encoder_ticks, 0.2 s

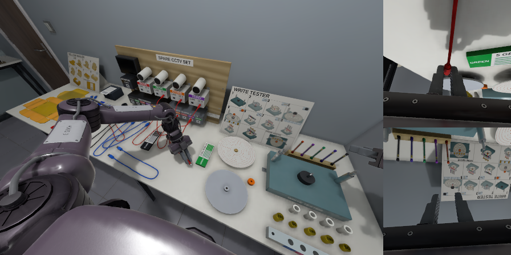R joints 43 96 -36 119 -42 -3 102, 553 -361 315, 76 20 -61, -26 97 0, 26. L joints 78 54 -102 87 -63 33 8, 430 186 58, -28 -58 -77, 90 -44 0, 11. Torso joints 746. Base. Head 24 46. Camera 129 32 658, 63 28 -72, 41 -91 0
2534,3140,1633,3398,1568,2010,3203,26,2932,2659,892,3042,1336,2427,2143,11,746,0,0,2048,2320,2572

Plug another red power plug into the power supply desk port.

2534,3139,1633,3397,1568,2009,3203,26,2898,2710,938,3088,1388,2388,2251,0,746,0,0,2048,2320,2572
